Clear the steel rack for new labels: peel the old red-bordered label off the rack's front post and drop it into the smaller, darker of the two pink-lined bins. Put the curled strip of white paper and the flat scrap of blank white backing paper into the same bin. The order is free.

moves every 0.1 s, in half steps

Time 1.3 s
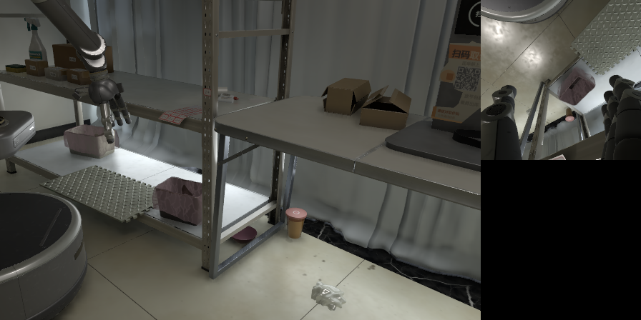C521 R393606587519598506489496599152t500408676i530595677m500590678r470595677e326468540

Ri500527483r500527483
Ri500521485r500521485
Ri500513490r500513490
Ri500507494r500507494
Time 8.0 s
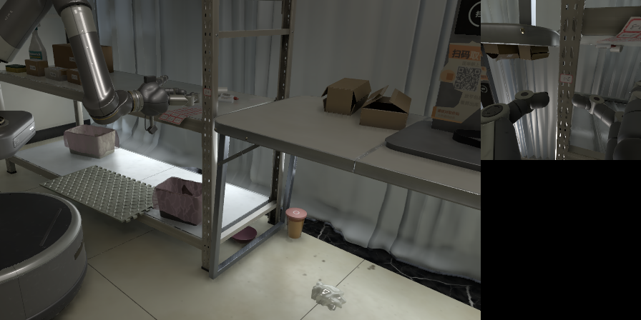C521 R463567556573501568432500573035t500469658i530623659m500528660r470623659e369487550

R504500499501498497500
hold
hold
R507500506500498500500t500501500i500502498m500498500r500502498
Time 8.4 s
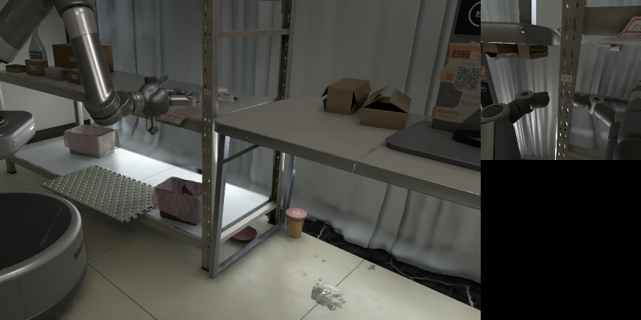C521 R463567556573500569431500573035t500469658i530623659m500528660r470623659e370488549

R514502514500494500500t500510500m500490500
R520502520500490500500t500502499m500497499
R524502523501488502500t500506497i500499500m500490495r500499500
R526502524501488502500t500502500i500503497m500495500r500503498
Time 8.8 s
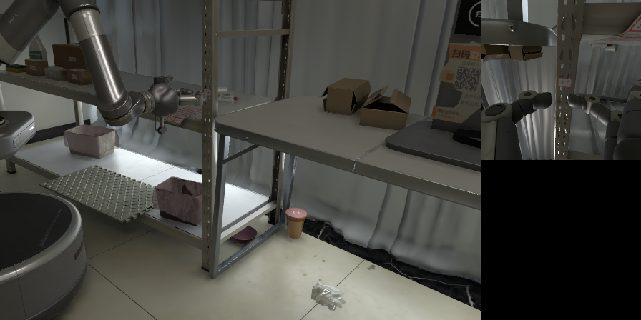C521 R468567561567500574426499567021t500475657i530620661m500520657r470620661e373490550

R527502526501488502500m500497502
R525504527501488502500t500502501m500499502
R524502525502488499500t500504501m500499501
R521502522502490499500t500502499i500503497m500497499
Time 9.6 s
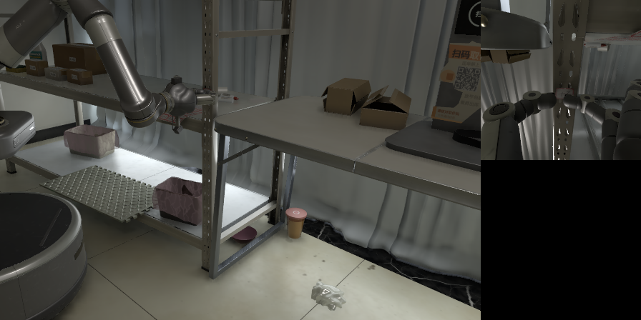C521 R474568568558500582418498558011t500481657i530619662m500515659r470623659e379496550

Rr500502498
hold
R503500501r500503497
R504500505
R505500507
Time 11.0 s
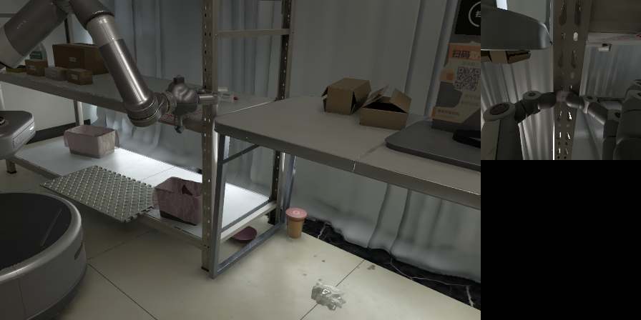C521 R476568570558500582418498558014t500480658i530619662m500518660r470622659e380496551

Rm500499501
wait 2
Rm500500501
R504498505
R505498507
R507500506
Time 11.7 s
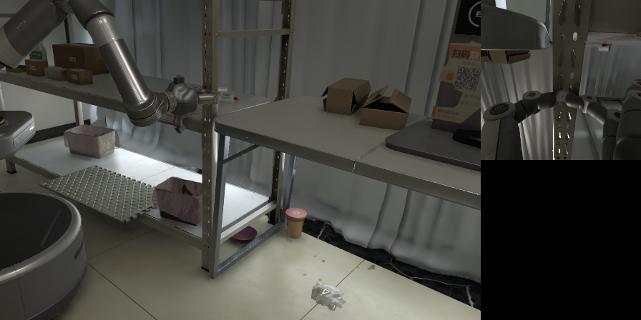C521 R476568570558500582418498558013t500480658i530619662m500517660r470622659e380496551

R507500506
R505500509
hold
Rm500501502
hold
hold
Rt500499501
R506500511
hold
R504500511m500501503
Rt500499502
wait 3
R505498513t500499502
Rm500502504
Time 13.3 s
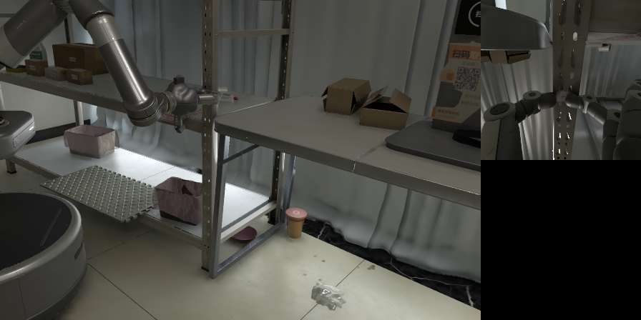C521 R476568570558500582418498558013t500481658i530619662m500517659r470622659e379496551

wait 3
R503500514t500499502m500503504
R504500516
R504498516m500504503
hold
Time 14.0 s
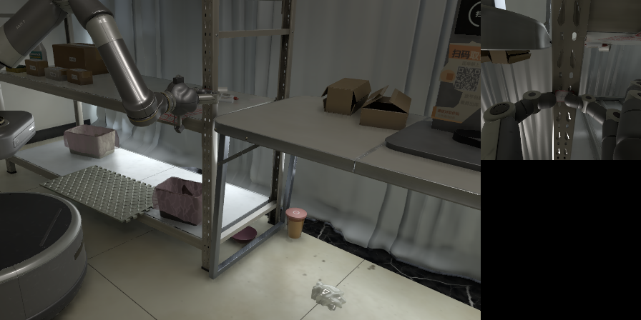C521 R476568570558500581419498558012t500480658i530619662m500516660r470622659e379496551

Rm500505503
hold
hold
Rm500506504
R502500516
hold
Rt500499501m500507504
hold
hold
R502498516
R501498519m500508504
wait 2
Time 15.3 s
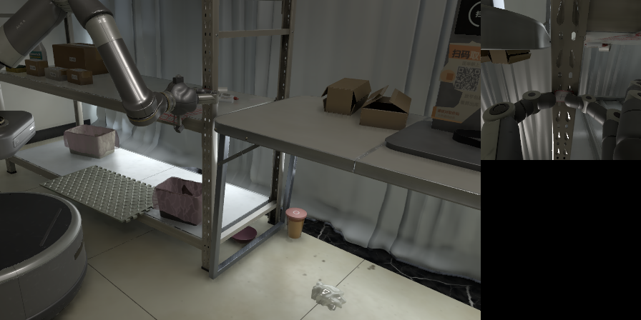C521 R475568570558500581419498558013t500480658i530619662m500517659r470622659e379496551

Rm500509505
R501500519
R499500520
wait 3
R499500520
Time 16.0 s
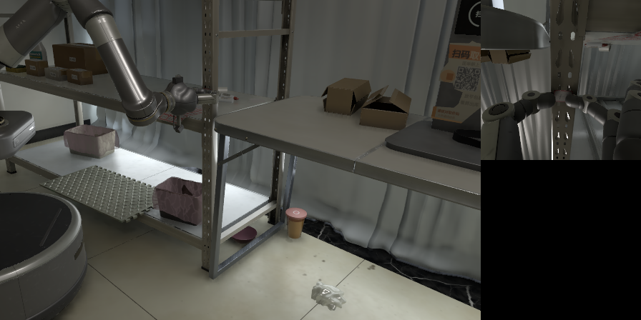C521 R475568571558500581419498558015t500479658i530619662m500517660r470622659e379496551

R498500522t500501501m500509505
hold
Rt500502501
Rt500502500m500503502r500502498
Rt500503499i500504496m500497499r500501499
Rt500505498i500501500m500493497r500497503
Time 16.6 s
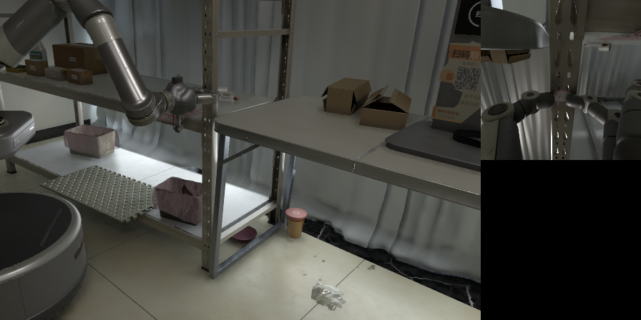C521 R475568571559500581419498559016t500478658i530618663m500517659r470621660e378496552

R498500522t500507497i500497503m500491496r500494505
Rt500508497i500494505m500491496r500492506
R495500521t500502501i500507494m500505503r500506495
Rt500498504i500507494r500508493
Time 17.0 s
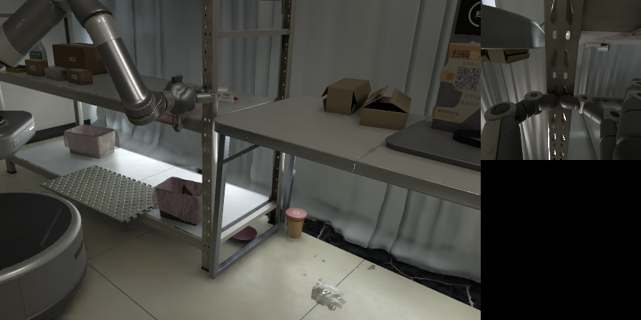C521 R474568572558500581419498558003t500484654i530619662m500510656r470620661e378495552

R500500500500500500500t500496505i500508493m500510505r500508493
Rt500495505m500509505
Rt500495504m500508504r500504496
Ri500501499
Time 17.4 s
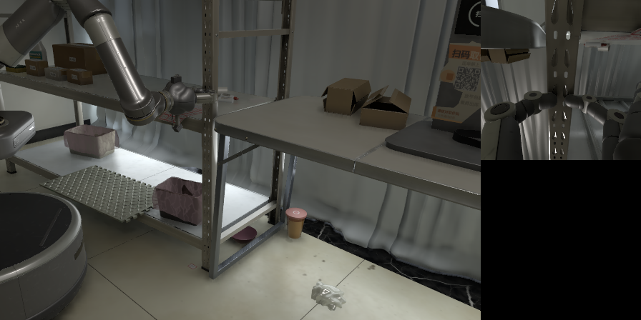C521 R474568572559500581419498559011t500482657i530624658m500517659r470622660e378495552

R504500505t500495503m500506503
R498500501t500488504m500512503r500504496
R485500482t500483502m500517502
R468504459499500503500t500484501m500515501r500503497
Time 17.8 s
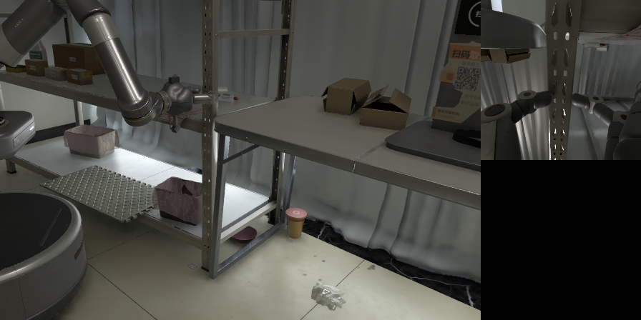C521 R472568569558500581419498558037t500470660i530624657m500531662r470622659e378494551

R453512436498504507500t500495499m500503499
R449520438497510514500t500502498m500496498
R457532454494514524500m500494498
R466538472493516528500t500503499m500496499e474484527
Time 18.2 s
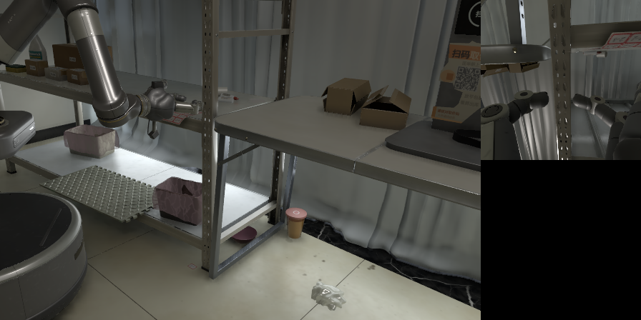C521 R462574556565511576425489565037t500469658i530625657m500529660r470621660e374490547

R470542477491518529500
R473542478491520529500r500503497
R473540478492520531500
R473542478490518531500
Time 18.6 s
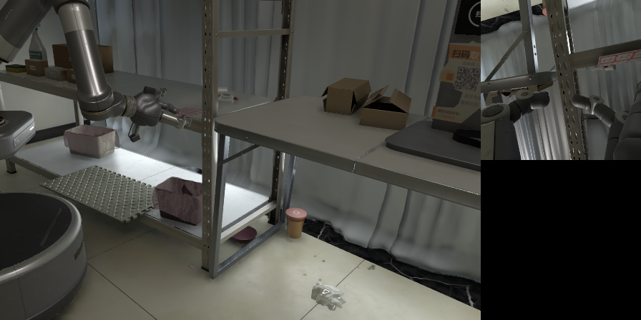C521 R456584551570530564439478577035t500470658i530625657m500528660r470620661e367487554

R472540476490518529500r500503497
R473542478491520529500
R473542478492520531500e472494534
R473542478492520531500r500503497
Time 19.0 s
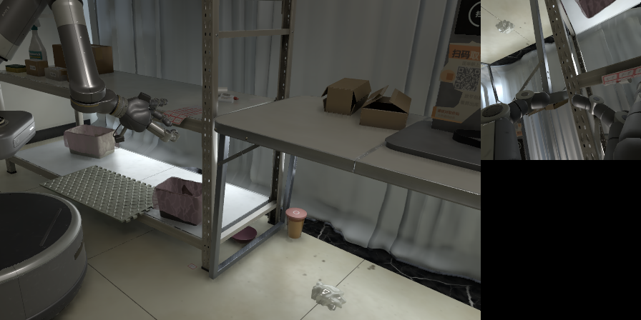C521 R450594545570550551457472586034t500470658i530625657m500528660r470619662e361485560

R473544480492518531500
R477546483491518529500r500503497
R478550487491520529500r500507494
R479554489492520531500e496516542
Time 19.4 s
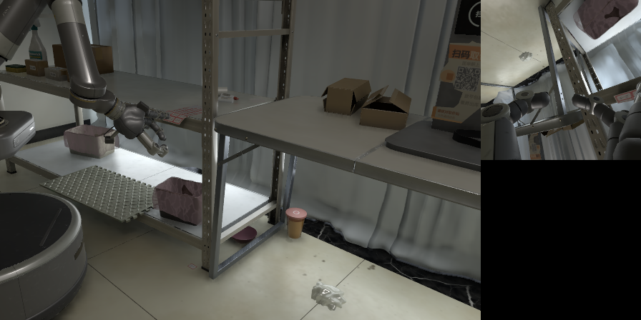C521 R444605542563567538477469592034t500470658i530625657m500528660r470620661e358485566

R481560490492520531500r500508493
R483564495491520529500r500503497
R485566499491520529500
R488570502491520529500
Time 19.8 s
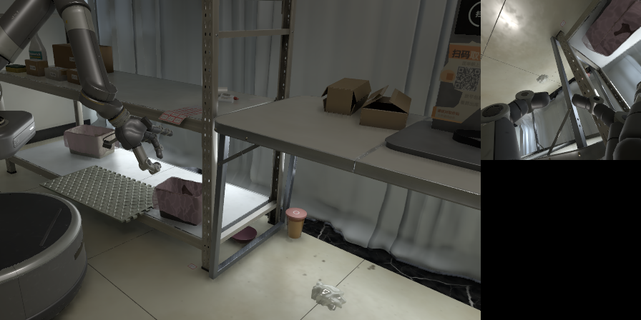C521 R440620540551582525498472596034t500470658i530625657m500528660r470625657e360491575

R488574502491520529500e524544542
R489576504492520531500e528550541
R489576506492520531500e530550534
R489576506493520528500e530552529
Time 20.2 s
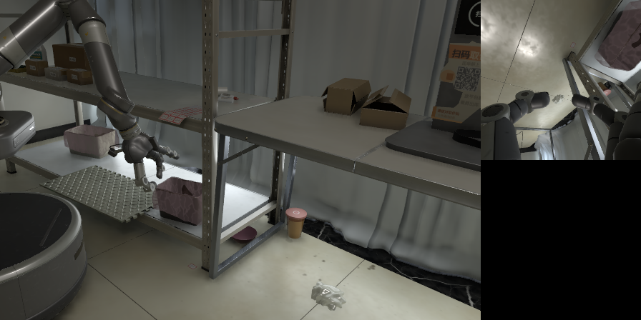C521 R437637541534593513519480596034t500470658i530625657m500528660r470625657e366501583

R489576504493520528500e534558528
R489576504491518529500e535562525
R489576506491520529500e534568524
R491578505493520528500e535574521
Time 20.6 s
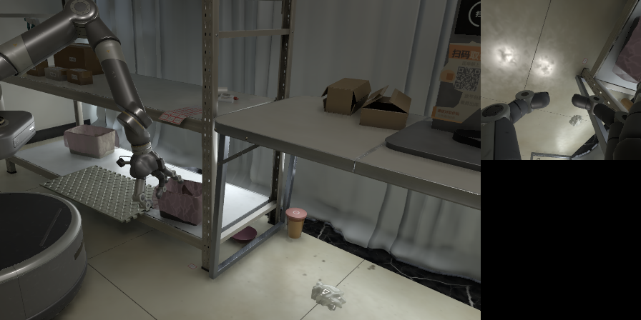C521 R435653542517599504534491593034t500470658i530625657m500528660r470625657e374515589

R491578503493520528500e538578516
R489580504493520528500e538582511
R492588507493520528500e539590507
R493596509495518525500e540596498
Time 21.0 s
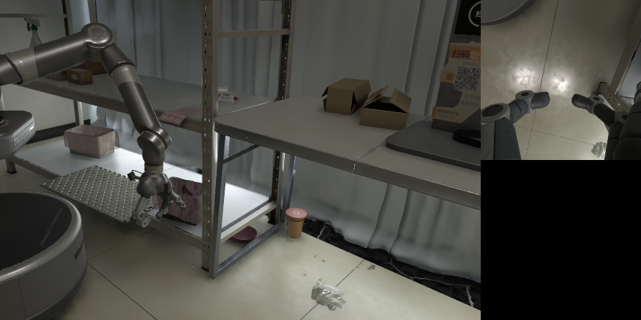C521 R432671543495600497549505587034t500470658i530625657m500528660r470625657e382534592

R495598510497516520500e536596493
R498598511497512514500e529592491
R499600513497508510500
R501600515498506507500
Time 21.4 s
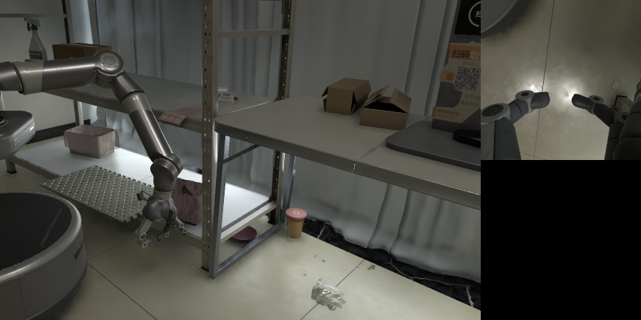C521 R431697545480598495556516581034t500470658i530625657m500528660r470625657e389556590

R504600518
R504600518
R504598518
R504592518
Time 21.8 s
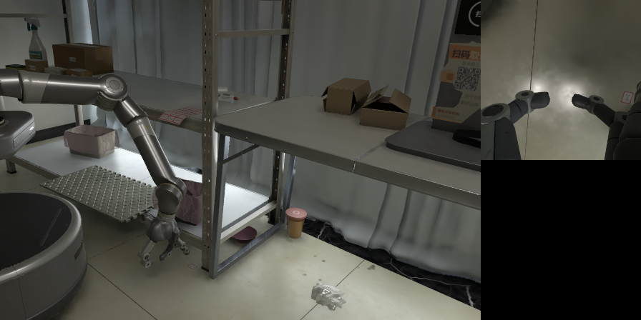C521 R432719549479598495556517581034t500470658i530625657m500528660r470625657e391575587

R505574513
R503550509
R502522506
hold
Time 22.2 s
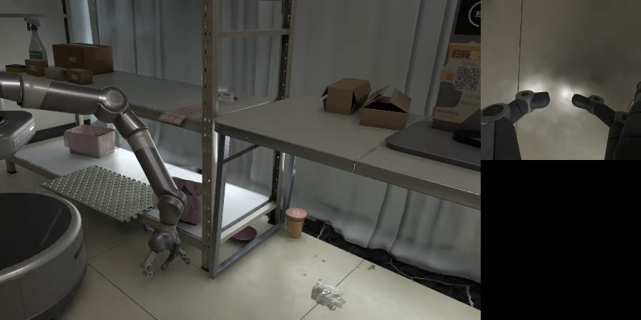C521 R433728551480598495556516581034t500470658i530625657m500528660r470625657e391585584

hold
hold
R509510512
R517522523
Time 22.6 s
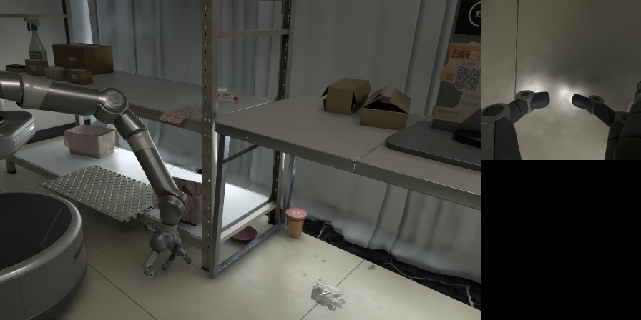C521 R434730553480598495556516581034t500470658i530625657m500528660r470625657e391585584

R519528527
R518524525
R510514515502502499500
hold
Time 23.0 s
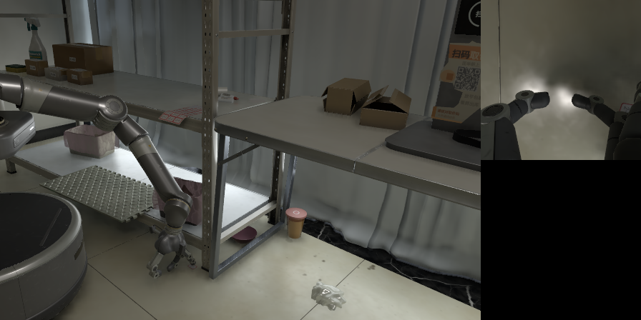C521 R437734557480598496557516581034t500470658i530625657m500528660r470625657e390591582

R500500500
hold
hold
R500502500
R500506500
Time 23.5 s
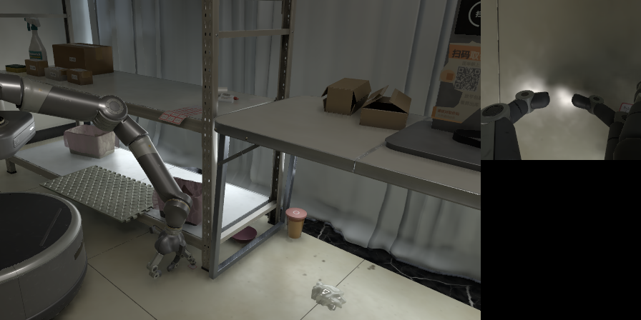C521 R437734557480598496557515581034t500470658i530625657m500528660r470625657e390591582

R500506500
R500506500
R502506499
R500506500
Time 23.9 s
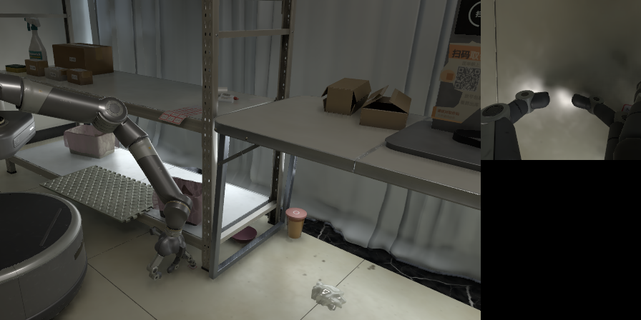C521 R437736557480598496557515581034t500470658i530625657m500528660r470625657e390593581

R501506502
R501508502
R499508498
R499508498
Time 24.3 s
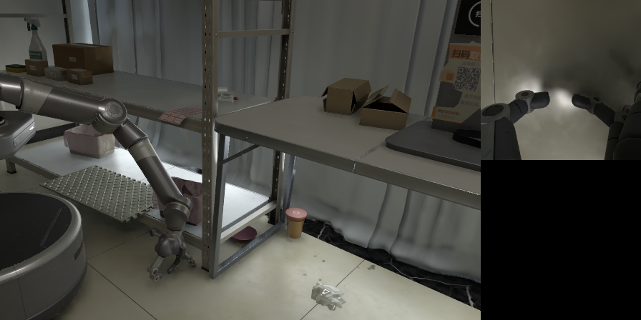C521 R437737557481598496557514581034t500470658i530625657m500528660r470626656e390594580

R498508501r500499501
R498498501
Rr500498502
Rr500498502
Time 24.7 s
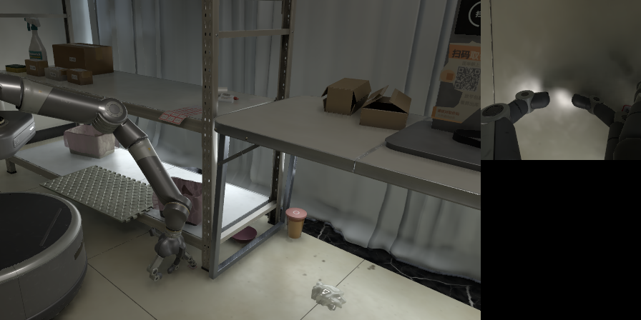C521 R437737557481598497557514581034t500470658i530625657m500528660r470626656e390593581

hold
hold
Rr500497502
R499502498
R496502495
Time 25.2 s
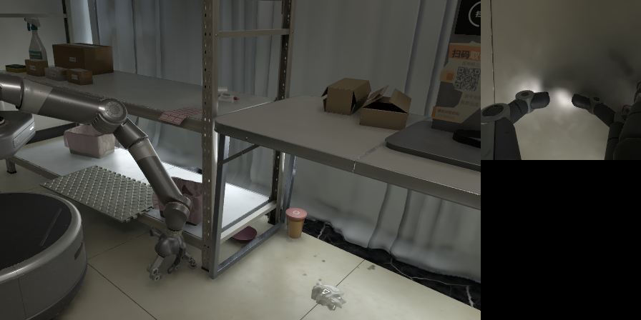C521 R437737557480598496557514581034t500470658i530625657m500528660r470626656e390593581

R492502490r500496504
R489502487r500498502
R487500481r500496504
R482500475
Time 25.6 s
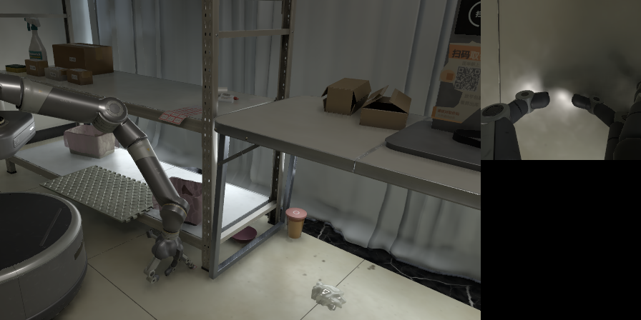C521 R434737554481598496557514581034t500470658i530625657m500528660r470626656e391593581

R478500470
R477500468r500495504
R475500467r500495505
R475502467
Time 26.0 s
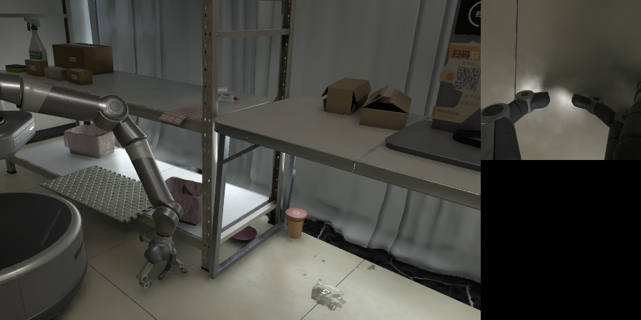C521 R429737547481598496557514581034t500470658i530625657m500528660r470625657e392590580

R477502468
R479500472r500496503
R483500477r500497502
R487500483r500496503
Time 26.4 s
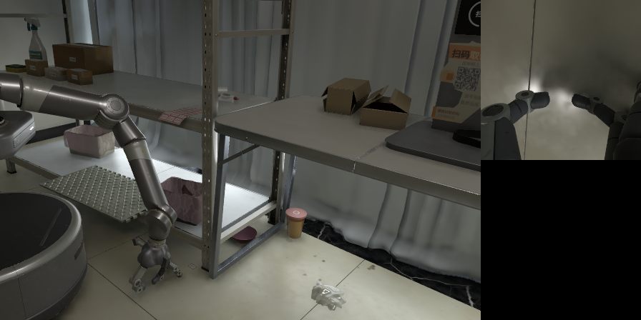C521 R425737541481598497557514581034t500470658i530625657m500528660r470625657e393589579

R492500490
Rr500495505
R499502498r500495505
Rr500496504
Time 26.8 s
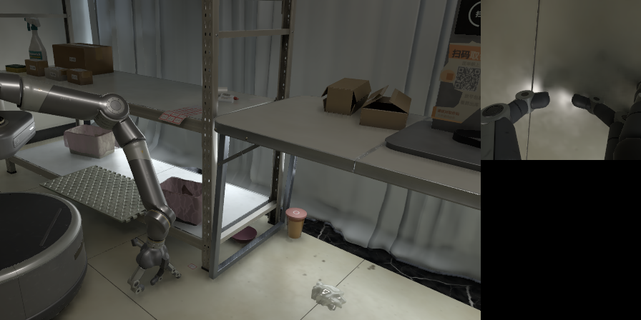C521 R425737540481598497557514581034t500470658i530625657m500528660r470624657e393589579

hold
R501488502t500492501m500508503r500494505
R502464506499498503500t500489508m500517515
R507458512499490498500t500476518m500521517r500500499
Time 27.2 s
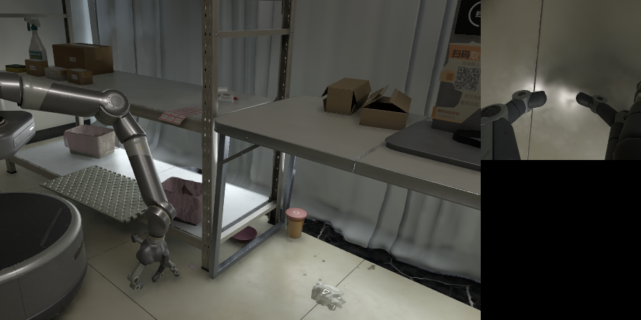C521 R425733540480598496557514581048t500465660i530625657m500536666r470619662e393586580

R510472520504478492500t500478516m500515511r500505495
R508488523507468491500t500484509m500511505r500506495
R508496523508466488500
R508498523508466488500
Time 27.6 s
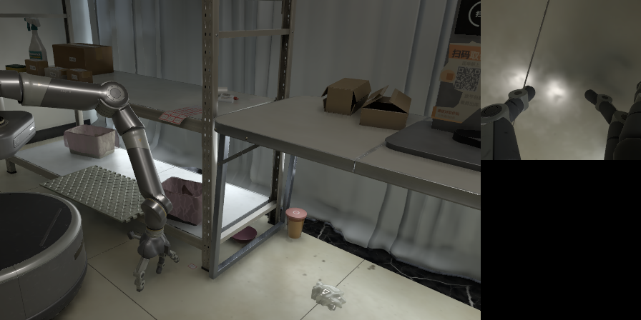C521 R427729546490599498536505593090t500441677i530625657m500555678r470625657e392580584

R509498524508466488500
R508500523508468488500
R508500523508468488500
R510498520508466488500e498492505
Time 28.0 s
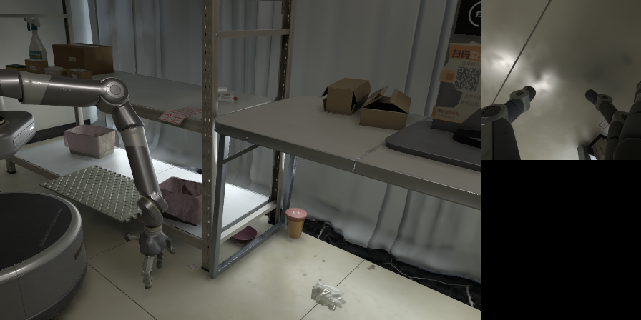C521 R430729551498600503510497599089t500442676i530625657m500555679r470625657e392577585

R510498520510466488500e499494503
R508500521510466488500
R508500521508466486500
R508500523508466486500
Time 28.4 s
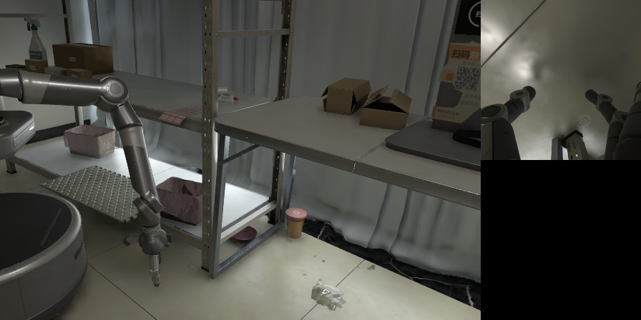C521 R431729556506599511483491598089t500442676i530625657m500555679r470625657e392576586

R510498522510466488500
R510498520510468488500
R510500520508468488500
R508500521508466488500e495514504
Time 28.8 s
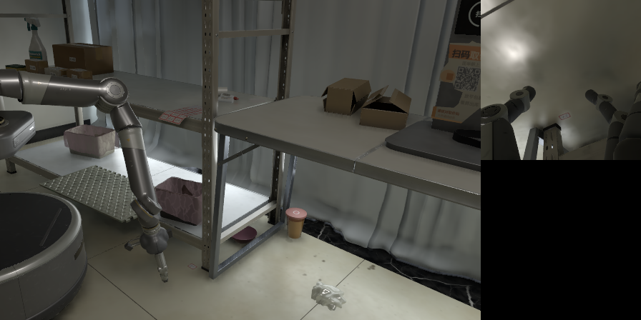C521 R433729560510598519461487591089t500442676i530625657m500555679r470625657e391577586

R510500520510466488500e496516501
R510500522510466488500
R510498522508466488500
R510498520508468488500
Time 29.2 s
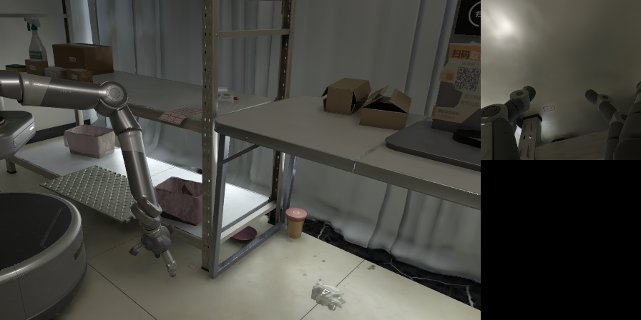C521 R436728566513595530434486574089t500442676i530625657m500555679r470625657e391580586

R510500522510468488500
R510500522510466488500
R510500520510466486500
R510500520508468488500
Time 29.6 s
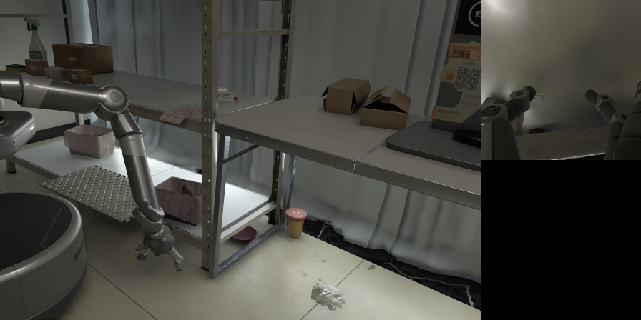C521 R438728571513591540416488553089t500442676i530625657m500555679r470625657e392583584

R510500522508468488500e501520491
R516502526508472488500e498522494
R521512535506480493500
R529518543503488497500
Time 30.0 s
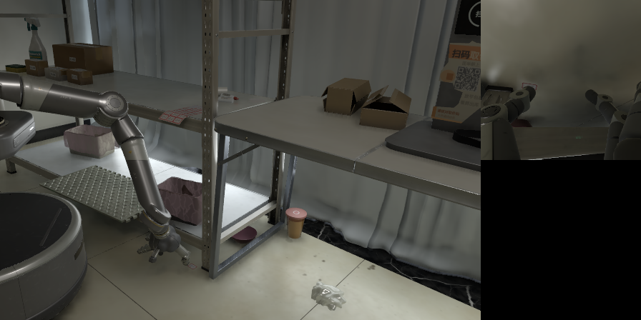C521 R442730578510588547407492536089t500442676i530625657m500555679r470625657e391588582

R530518542501496497500
R527518537
R522514530
R513510519
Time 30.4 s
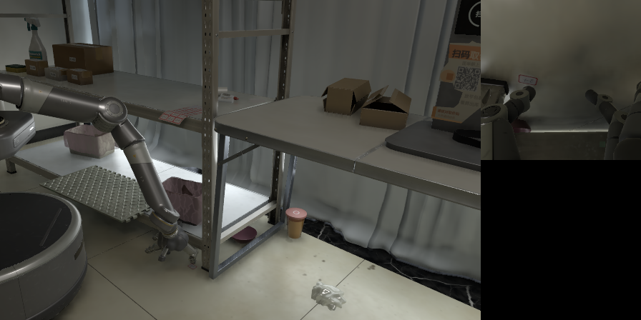C521 R447734585510588547407492535089t500442676i530625657m500555679r470625657e390592582

hold
hold
hold
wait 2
R500504500
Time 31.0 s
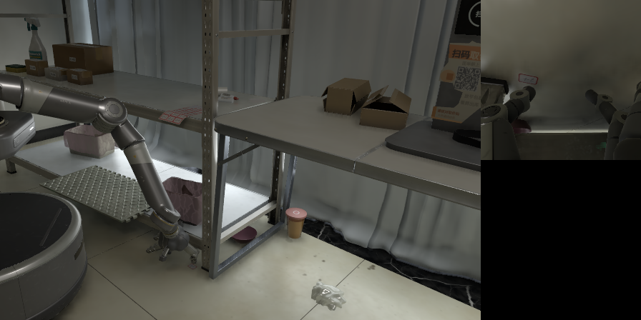C521 R448734586510588547407492535089t500442676i530625657m500555679r470625657e390593581

R500506500
R500506500
R500506500
R498508501
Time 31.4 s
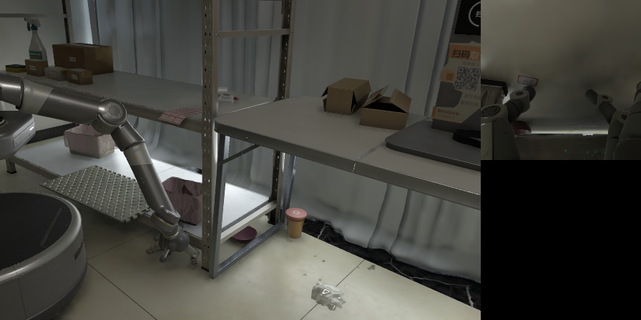C521 R448735586511588547407492535089t500443676i530625657m500555679r470625657e390594581

R500500500
hold
hold
hold
hold
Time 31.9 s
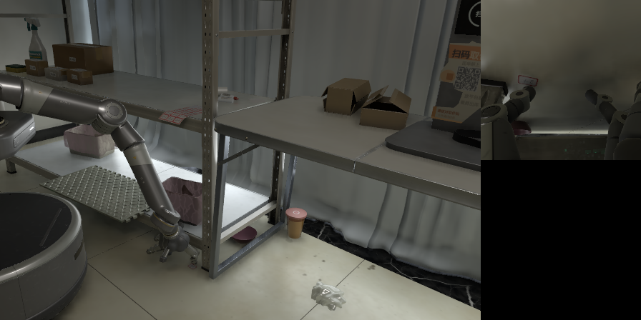C521 R448735586511588547407492535089t500442676i530625657m500555679r470625657e390594581

hold
R497500499
R497502499
R497502497
R497504497
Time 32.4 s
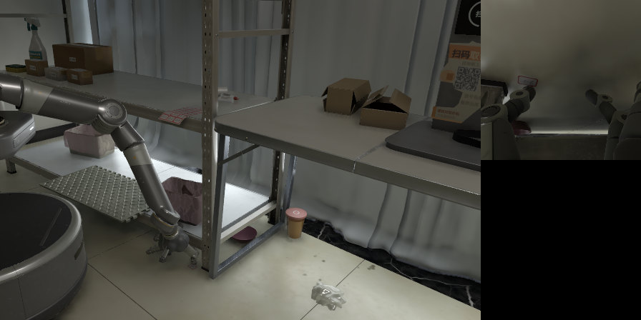C521 R448735586511588547407493535089t500442676i530625657m500555679r470625657e390594581

R497504497
R497504497
hold
hold
R497502497
